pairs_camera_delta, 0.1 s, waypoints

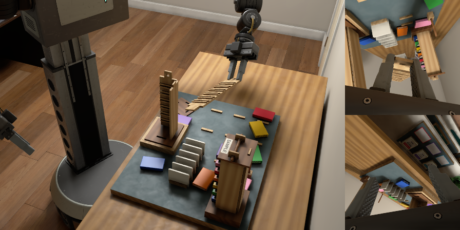R -419 92 1061, 60 66 44, -49 -13 86, 77. L 213 -128 1260, -27 94 -20, 73 6 -68, 25. Base. Camera 1756, 0 -77 -64

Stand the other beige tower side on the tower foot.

R: position x=+0 y=-1 z=+0 rotation rx=+0.0 ry=+0.3 rz=-0.3 | L: position x=-48 y=-28 z=-73 rotation rx=-6.2 ry=+14.9 rz=-3.0 grip=-25 | base forward=+0 left=+0 turn_left=-0.1
